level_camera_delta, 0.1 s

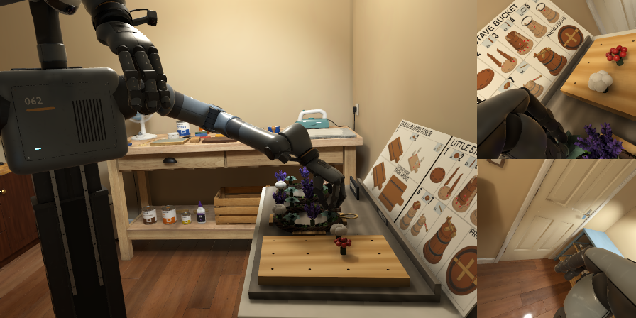R -159 20 591, 0 100 0, 57 0 -82, 96, tips 17 -13 122, 29 106 123, 6 107 125, -18 107 121. L 237 360 946, 3 100 0, -84 2 54, 0, tips 17 -38 123, 24 -53 125, 6 -54 124, -13 -40 66. Base. Camera 449, -1 21 98, 100 7 0

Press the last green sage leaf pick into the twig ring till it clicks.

R503501500500500500500 L496517506501500502500t500497500i500502500m500503500r500500500
